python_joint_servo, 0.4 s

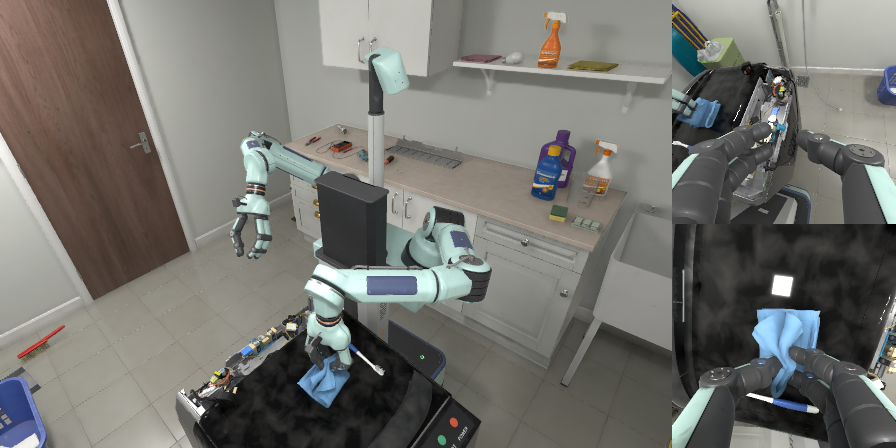R joints -36 -64 98 77 32 122 3, -551 -256 1046, 0 9 -100, -12 99 8, 1, tips 0 -12 175, 15 13 177, -15 10 177. L joints -51 -46 82 113 57 78 17, -497 140 1189, -55 -29 -79, -28 95 -15, 30, tips 0 27 176, 15 -25 178, -15 -26 178. Torso joints 538. Camera -961 -733 1869, 59 60 -54, 69 -73 -6
right.servo_j([-0.636, -1.112, 1.702, 1.345, 0.562, 2.136, 0.051])
right.gripper.move(0.001)
right.move_thumb(0.000, -0.012, 0.175)
right.move_index(0.015, 0.013, 0.177)
right.move_middle(-0.015, 0.010, 0.177)
left.servo_j([-0.897, -0.810, 1.427, 1.977, 0.986, 1.359, 0.299])
left.gripper.move(0.030)
left.move_thumb(0.000, 0.027, 0.176)
left.move_index(0.015, -0.025, 0.178)
left.move_middle(-0.015, -0.026, 0.178)
torso.move(0.538)

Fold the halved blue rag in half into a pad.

right.servo_j([-0.645, -1.107, 1.699, 1.340, 0.557, 2.143, 0.060])
right.gripper.move(0.000)
right.move_thumb(0.000, -0.004, 0.172)
right.move_index(0.015, 0.005, 0.174)
right.move_middle(-0.015, 0.006, 0.175)
left.move_thumb(0.000, 0.027, 0.177)
left.move_middle(-0.015, -0.025, 0.178)
